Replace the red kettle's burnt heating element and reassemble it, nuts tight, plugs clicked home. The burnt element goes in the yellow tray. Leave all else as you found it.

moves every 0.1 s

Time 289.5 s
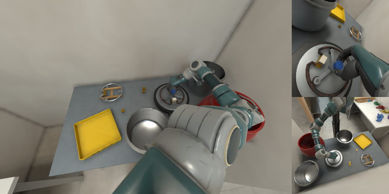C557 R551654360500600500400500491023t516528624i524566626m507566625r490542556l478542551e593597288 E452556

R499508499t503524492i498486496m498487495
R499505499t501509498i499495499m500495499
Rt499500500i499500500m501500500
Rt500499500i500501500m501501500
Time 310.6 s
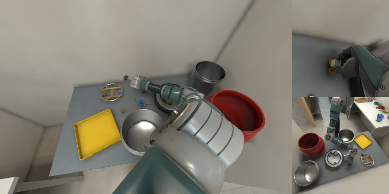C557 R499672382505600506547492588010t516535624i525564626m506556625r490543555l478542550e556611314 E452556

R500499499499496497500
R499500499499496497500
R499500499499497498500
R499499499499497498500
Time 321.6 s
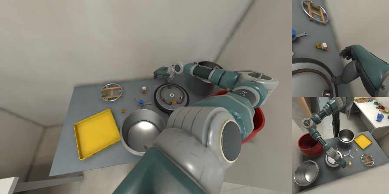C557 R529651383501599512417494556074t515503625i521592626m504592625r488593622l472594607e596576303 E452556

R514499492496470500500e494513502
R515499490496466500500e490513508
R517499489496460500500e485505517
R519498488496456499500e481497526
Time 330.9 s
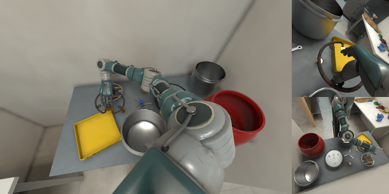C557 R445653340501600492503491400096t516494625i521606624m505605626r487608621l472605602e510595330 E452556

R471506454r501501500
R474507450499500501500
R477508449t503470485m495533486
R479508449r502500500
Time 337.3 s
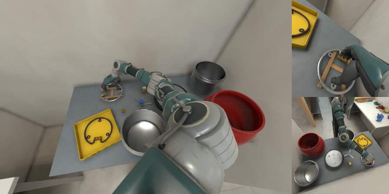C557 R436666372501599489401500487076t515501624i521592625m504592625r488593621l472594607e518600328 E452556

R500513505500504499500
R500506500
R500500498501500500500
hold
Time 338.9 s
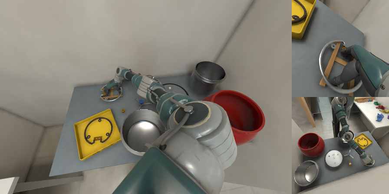C557 R436680374501599489401499490090t515497625i521605624m504600627r488606622l472604603e506601325 E452556

R502500498t500486496m500516497
R502500498t501484495m499515497
R503500498t501482494m499515496
Rt501480493m499515496
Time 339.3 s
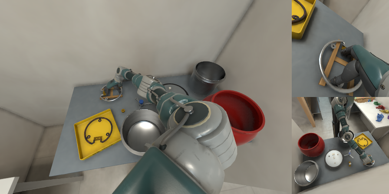C557 R436680374500599490401499490091t514498625i521605624m505603626r488607622l472604603e507601325 E452556

R503500499t502478492m499516496
R503498499501500499500t503477492
R502495498502500500500t502477491m499517495
R502493497503500501500t502477491m498519495
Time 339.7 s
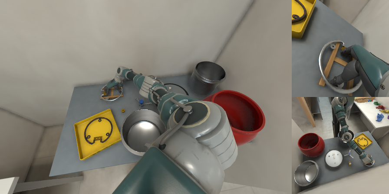C557 R437679374499600491401498490094t515494625i521604625m505601627r488606622l472604603e509602325 E452556

R501491497503500501500t505476489m498520494
R500490498503501502500t504477489m498521494e514500503
R500489498503500502500t503477490i501503499m498522494r500502499
R501485498503500502500t502479490m498523493r500503499
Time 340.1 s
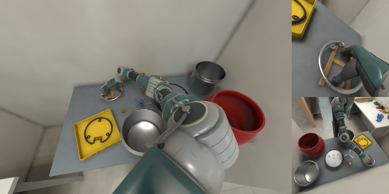C557 R437676374497600495401496490096t515490624i521604625m504601626r487605622l472604603e516603326 E452556

R501479498503500503500i501504499m498524493
R501477497503500503500t502477489m498525492
R501477498503500503500r500504499
R500483498i501505498m498526491
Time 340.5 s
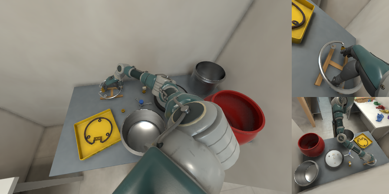C557 R437668374493600499401493490096t515490624i521604625m504602626r487605622l472604603e524603327 E452556

Rt502476489m498527491r500504499
R500497498t502476489m498528491r500504499
Rt502476489i500505498m498528490r500505499
Rt502476489i500506498m497529490
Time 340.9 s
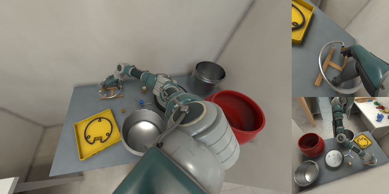C557 R437667373493600499401493490096t514493624i521604625m504602626r487607622l472604603e525603327 E452556

Rm497530490r500504498
Rt503476490m497530489
Rt503476490m497530489
Rt503476490i501505498
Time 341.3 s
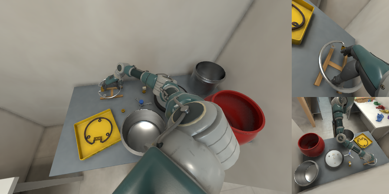C557 R437667373493600499401493490095t514495625i521606624m504604626r487608621l472604603e525603327 E452556

hold
Rm497530488
Rr501501500
hold
Rm497530488
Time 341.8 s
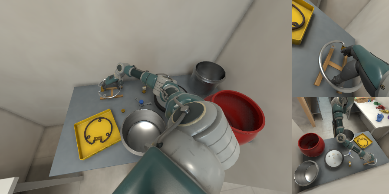C557 R437667373493600499401493490095t514496625i521607624m504605626r487609621l472604603e525603327 E452556

Rt504474490i501503499r501500500
Rm497531488
Rt504473489
Rr500499500
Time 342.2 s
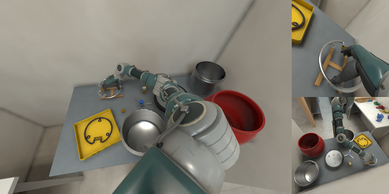C557 R437667373493600499401493490095t515497625i521607624m504605626r488608621l472604603e525603327 E452556

Rt504471488i500502499m497531487
Ri500502499
hold
hold
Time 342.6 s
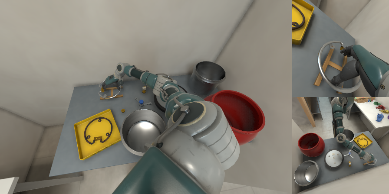C557 R437667373493600499401493490096t516494625i522605624m503605625r488607621l472604603e525603327 E452556

Rm498532487
Ri499503499
Ri499502499m499532487
Ri499501499
Ri499500500m499533487
Rt502475489i499499500
Ri500497501
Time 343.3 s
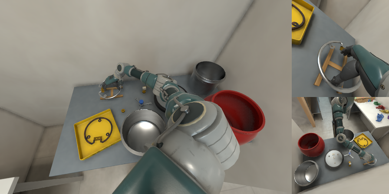C557 R437667373493600499401493490096t516493625i520604624m504605626r488607621l472604603e525603327 E452556

Rt502476490i500499501
Ri501502500
hold
hold
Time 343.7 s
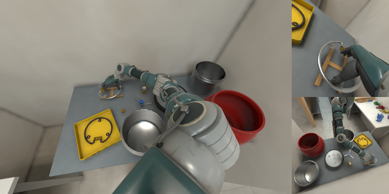C557 R437667373493600499401493490096t516494625i521604625m504606626r488607621l472604603e525603327 E452556

R500493499
R500485499t503475490m497533487
R504475498500499500500
R511467495500496500500m497532486
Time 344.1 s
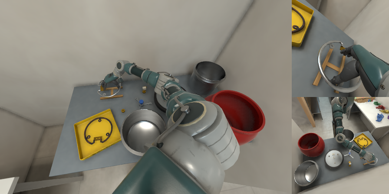C557 R438660373493600499401493489094t516496625i521604625m504606626r488607621l472604603e527601328 E452556

R526469491500491500500
R542477486500486500500t503472488
R553486484500482500500
R556488483500480500500t502472488e542487499
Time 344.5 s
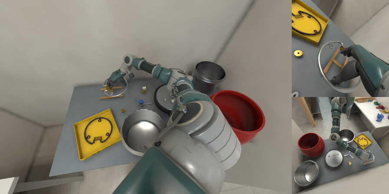C557 R455652368493600498405493469096t516493625i521604625m504605625r488607621l472604603e542597330 E452556

R556489484499480500500e539484499
R556488485499480500500
R557487487499479500500
R557485488500479500500
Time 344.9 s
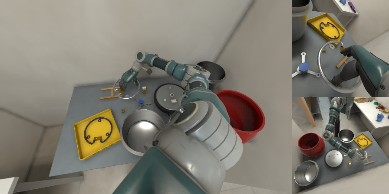C557 R478647363494600496418493443096t515494625i521604625m504605625r488607621l472604603e557590329 E452556

R557486490499479500500t503474489
R558487492499478500500
R559490494499478500500
R560492495500477500500
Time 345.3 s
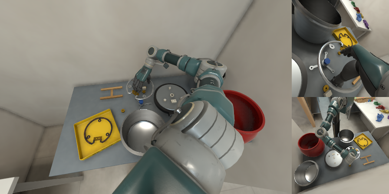C557 R498643361495600495436493424095t516494625i521604625m504605625r488607621l472604603e568581327 E452556

R560495497499477500500m498533487
R560497500499477500500
R560497502499477499500
R560496504500477499500
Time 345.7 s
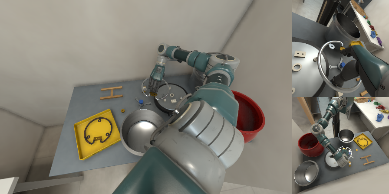C557 R522642361497600493464492407095t516494625i521604625m504605625r488607621l472604603e575573326 E452556

R559495505500477499500
R558495507500477500500
R553498507499479500500t502474489
R545504506499482499500
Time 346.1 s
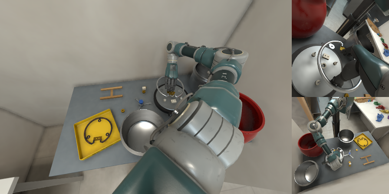C557 R547641365499600492497492400095t516494625i521604625m504605625r488607621l472604603e577567325 E452556

R531515504500488499500
R517525501500493499500
R506528499
R501524499e490518502
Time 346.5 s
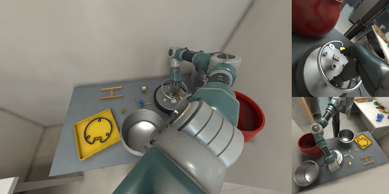C557 R553650366500600492506492401095t516494625i521604625m504605625r488607621l472604603e576572325 E452556

R501515498
R501506498
hold
hold
R500499498t503475489m497533486
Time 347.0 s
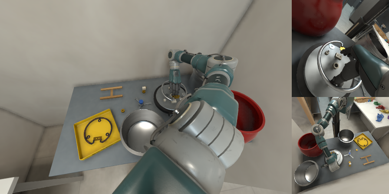C557 R553653366501600492506492401095t516494625i521604625m504605625r488607621l472604603e574574326 E452556

R499502498499501498500
R498506498498501496500m497533487
R497510499498501496500t503476490
R498511499498501497500t503477491
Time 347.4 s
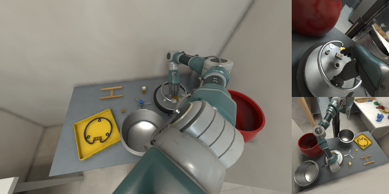C557 R553655366504599490505490401096t516493625i521604625m504606625r488607621l472604603e571578326 E452556

R499507498
Rt503476490
Rt503474490
Rt502474489
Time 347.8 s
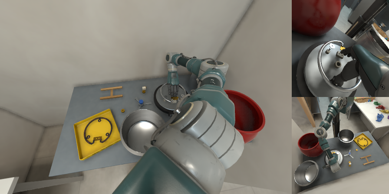C557 R553658366506599489504489401095t516495625i521604625m504606626r488607621l472604603e570580327 E452556

Rt502474489
Rt502473489
hold
hold
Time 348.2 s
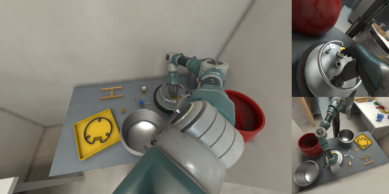C557 R553658366506599489504489401095t515495625i521604625m504606626r488607621l472604603e570580327 E452556

R500501499m498532487
R500504499500499500500
R500506499t504473489
R500506498
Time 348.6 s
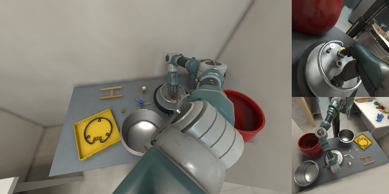C557 R553660366506599489505489401095t516495625i521604625m504606626r488607621l472604603e569582327 E452556

R500506498
R500505498t503473488
R500505498
R500506498
